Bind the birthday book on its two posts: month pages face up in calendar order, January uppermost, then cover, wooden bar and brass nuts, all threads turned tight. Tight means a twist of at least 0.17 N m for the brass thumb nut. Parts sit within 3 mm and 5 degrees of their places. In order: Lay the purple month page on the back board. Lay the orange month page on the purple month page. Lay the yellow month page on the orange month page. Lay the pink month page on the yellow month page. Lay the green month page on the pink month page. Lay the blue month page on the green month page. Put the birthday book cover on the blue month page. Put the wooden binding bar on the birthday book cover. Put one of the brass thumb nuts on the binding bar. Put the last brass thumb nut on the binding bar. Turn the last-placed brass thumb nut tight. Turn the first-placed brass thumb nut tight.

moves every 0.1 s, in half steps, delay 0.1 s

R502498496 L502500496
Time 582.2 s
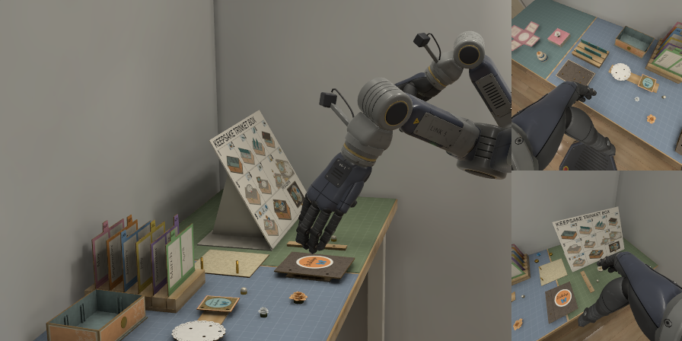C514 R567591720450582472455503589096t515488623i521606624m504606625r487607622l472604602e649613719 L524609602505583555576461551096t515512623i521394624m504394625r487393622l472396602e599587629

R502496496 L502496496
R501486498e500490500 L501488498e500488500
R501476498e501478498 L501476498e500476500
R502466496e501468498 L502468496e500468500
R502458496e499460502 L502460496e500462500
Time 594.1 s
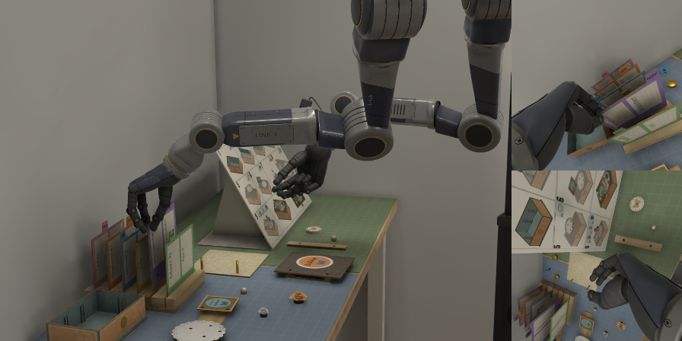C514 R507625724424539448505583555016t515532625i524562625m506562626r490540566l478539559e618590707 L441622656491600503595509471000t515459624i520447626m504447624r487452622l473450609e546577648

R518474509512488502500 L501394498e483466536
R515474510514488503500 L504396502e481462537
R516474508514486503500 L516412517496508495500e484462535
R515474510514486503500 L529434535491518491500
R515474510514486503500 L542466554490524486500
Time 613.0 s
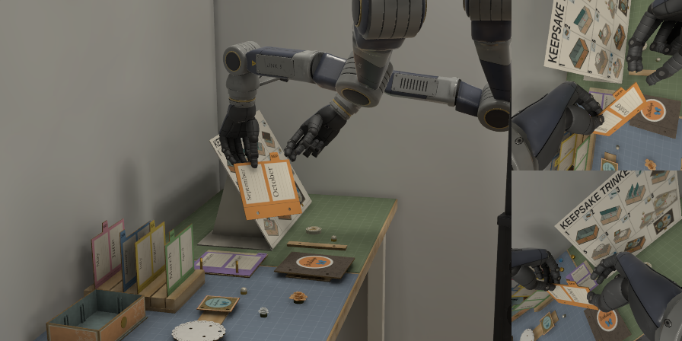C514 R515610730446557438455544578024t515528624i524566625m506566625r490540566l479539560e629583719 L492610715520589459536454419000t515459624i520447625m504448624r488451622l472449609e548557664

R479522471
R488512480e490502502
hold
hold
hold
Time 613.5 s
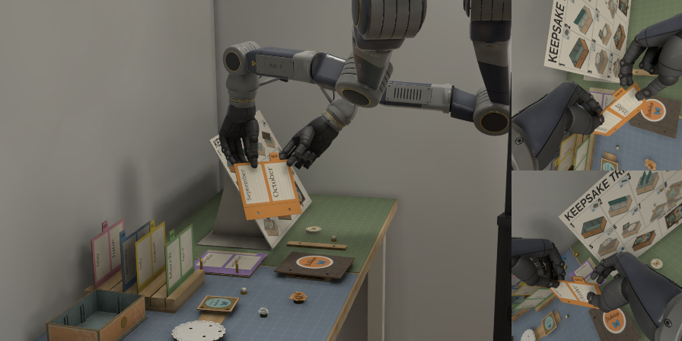C514 R511614726446557438456544578024t515528624i524566625m506566625r490540566l479539560e628584719 L492610715520589459536454419000t515459624i520447625m504448624r488451622l472449609e548557664

hold
R500500496t500504500i500497500m500496500
Ri500496500m500495500
R498500495t500504500i500496500m500495500
Rt500504500i500496500m500495500
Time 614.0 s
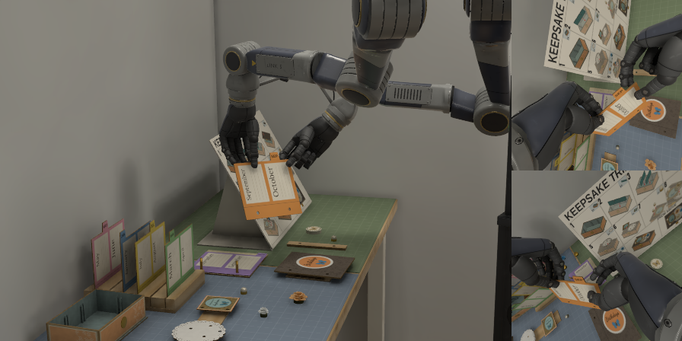C514 R511614726446557438456544578016t515531624i524563625m506561625r490540566l479539560e627584718 L492610715520589459536454419000t515459624i520447625m504448624r488451622l472449609e548557664

R501500498i500496500m500495500
Rt500504500i500496500m500495500
Rt500504500i500496500m500495500
Rt500504500i500496500m500495500
Rt500504500i500495500m500495500
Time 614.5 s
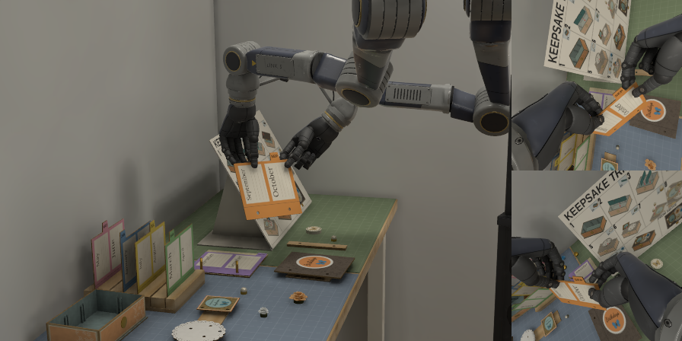C514 R511614726446557438456544578003t515537624i524557625m506554626r490540566l479539560e627584718 L492610715520589459536454419000t515459624i520447625m504448624r488451622l472449609e548557664

Rt500504500i500495500
Rt500499500i500495500m500500499 Lt500488495i500509497m500503499
Rt501507498i499498499m500496498l500500499 Lt500496499i500503499m500501500r500501500
Rt502515494i498496497m499492496r500500497l501500497 L501496498t500501500i500499500m500499500r500499500l500499500
Rt502521492i498494497m499490495 L498494499t500502500i500498500m500498500r500497500l500497500
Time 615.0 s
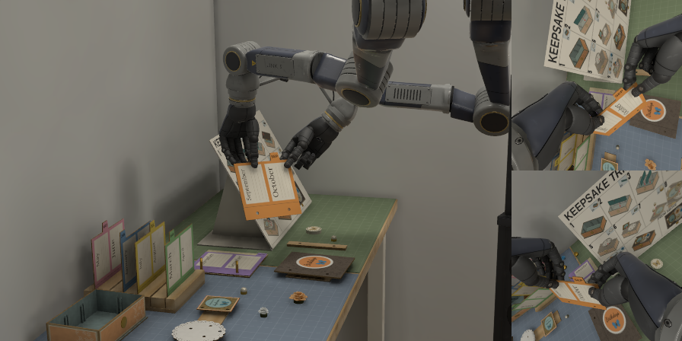C514 R511614726446557438456544578000t515540624i523552625m506552625r490540564l479539558e627584718 L492610715520589459536454419000t515461624i520445625m504447625r487450622l472449609e548557664

Rt502519492i498493497r500500497l501501497 L497490501t500503500i500497500m500496500r500496500l500496500
Rt502518493m500490495r500500497l501500497 L495478504t500504500i500496500m500496500r500495500l500495500
R500500496498502499500r500500497l501500498 L491466509502498501500t500504500i500495500m500494500r500492499l500491500
R494508490490510497500r500500497l500500498 L482462504504494505500t500503500r500492500
R486518484479518496500 L471464494505490507500t500502500i501499500l500494500
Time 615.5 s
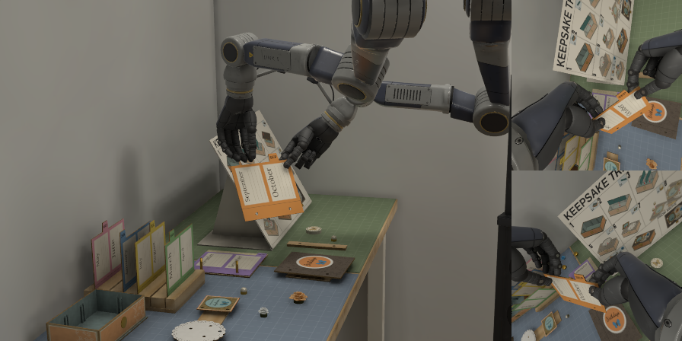C514 R510615726444555438459547578000t516540624i523553625m508551625r490540560l479539555e627585718 L489604717520590461538456419011t515466624i520439625m504441625r487441621l472439609e546554666

R481522481475520496500r500501497l500500498 L462480473510486512500i501500500e505504498
R481524481475522496500 L452498454513480514500t500501500e514520490
R482524482475522496500l500501498 L450506445514478516500m500499500
R482522482476522494500 L447508441515476519500
R482522482476522494500r499501499 L447510441515476519500
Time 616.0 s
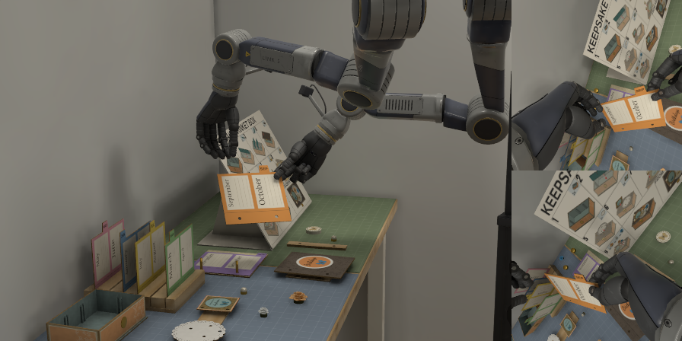C514 R505621721434543438477566571000t516540624i523553625m508551625r491541557l479540552e621588713 L476603706513596475558472424013t515467624i521439625m504439625r487439622l472437609e549561663

R483522480473522495500 L446510443515476519500
R482522482473522495500t501518493r499501499l500501499 L445510442515476519500e507528479
R482522482475522496500 L446510443516476517500
R482522482475522496500 L446510443516474517500
R482522482476520494500 L447510441517474520500
